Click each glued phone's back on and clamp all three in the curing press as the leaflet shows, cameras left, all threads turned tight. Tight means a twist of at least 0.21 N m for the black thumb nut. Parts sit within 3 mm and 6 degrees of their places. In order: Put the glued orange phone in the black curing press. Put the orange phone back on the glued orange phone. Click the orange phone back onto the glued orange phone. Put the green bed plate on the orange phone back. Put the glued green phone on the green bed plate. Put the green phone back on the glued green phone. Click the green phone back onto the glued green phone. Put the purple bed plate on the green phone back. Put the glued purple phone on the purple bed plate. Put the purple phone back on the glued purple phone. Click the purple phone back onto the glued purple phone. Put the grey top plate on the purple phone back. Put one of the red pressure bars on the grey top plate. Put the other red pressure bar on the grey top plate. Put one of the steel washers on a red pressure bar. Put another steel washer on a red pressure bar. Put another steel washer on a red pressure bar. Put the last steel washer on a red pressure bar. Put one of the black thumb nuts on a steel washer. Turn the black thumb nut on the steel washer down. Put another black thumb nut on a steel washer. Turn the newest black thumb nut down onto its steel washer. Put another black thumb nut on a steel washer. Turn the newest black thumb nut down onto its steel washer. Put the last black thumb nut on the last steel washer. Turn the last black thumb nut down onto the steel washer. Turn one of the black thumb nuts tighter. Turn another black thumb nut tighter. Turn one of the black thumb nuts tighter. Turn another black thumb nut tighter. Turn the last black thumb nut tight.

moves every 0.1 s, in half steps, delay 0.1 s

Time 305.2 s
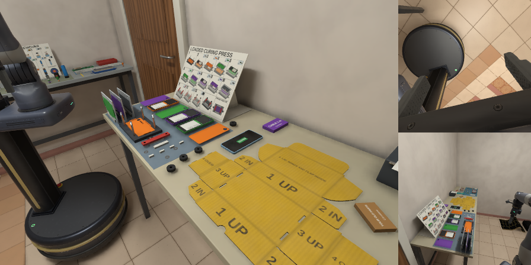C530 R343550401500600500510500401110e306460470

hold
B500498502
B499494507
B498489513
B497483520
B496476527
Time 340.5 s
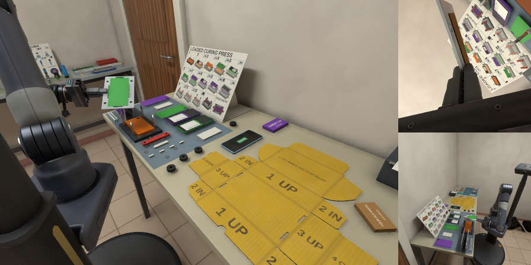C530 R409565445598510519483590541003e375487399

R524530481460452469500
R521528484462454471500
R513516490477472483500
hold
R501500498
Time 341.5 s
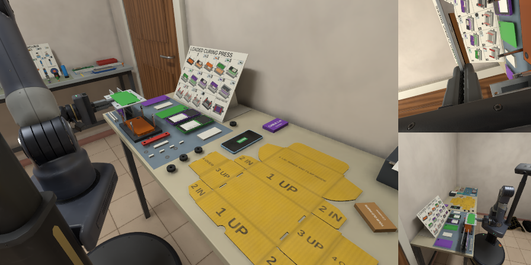C530 R415573440580500560499600501003e370489402

R533554504
R529552503
R520548501
R510542501
R503528500
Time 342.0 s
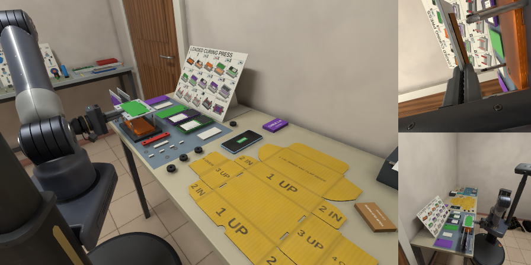C530 R422587442580500560500600501003e364506425

R501516498
R501508498
hold
hold
hold
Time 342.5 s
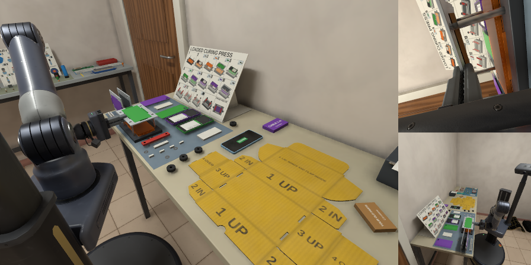C530 R422591442580500560500600501003e361512431

R501506498
R501514498
R501514498
R501510498
R501506498
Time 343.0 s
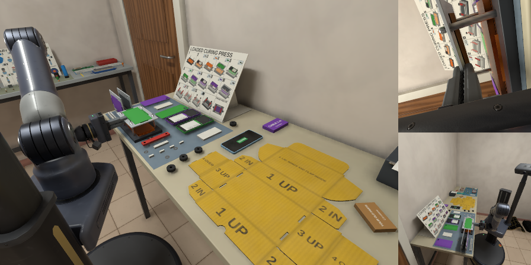C530 R422594442580499560500600501003e360516434

hold
hold
R504504498
R506504500
R501504498
R496498499
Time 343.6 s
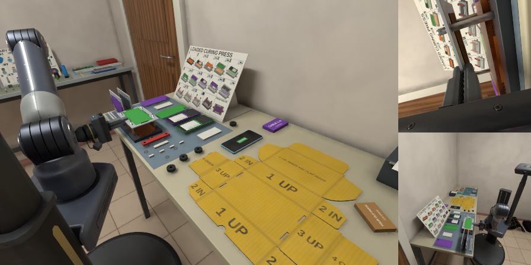C530 R422594442580500560500600501003e360517435

R496498499
R501500498
hold
hold
hold
R501512498
